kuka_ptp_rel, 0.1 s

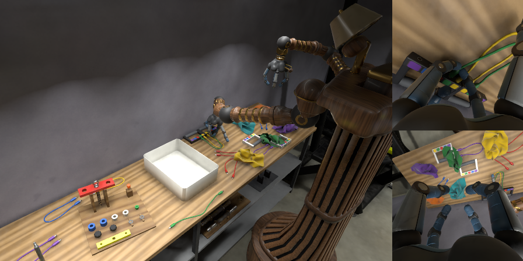R joints 42 102 -71 118 105 -103 41, 561 -132 483, 5 -6 -100, 79 61 1, 60, tips 0 -40 179, 40 0 179, 0 39 179, -39 0 179. L joints 20 69 -94 57 69 -82 49, 814 156 19, -2 13 -99, -99 -14 1, 163, tips 0 149 154, 8 8 177, 0 -34 132, -14 3 179. Torso joints 399. Base. Camera -479 1331 1170, 66 -52 -54, -59 -81 5

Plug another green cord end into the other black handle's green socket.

R: GRIP(59.9)
L: GRIP(163.6)
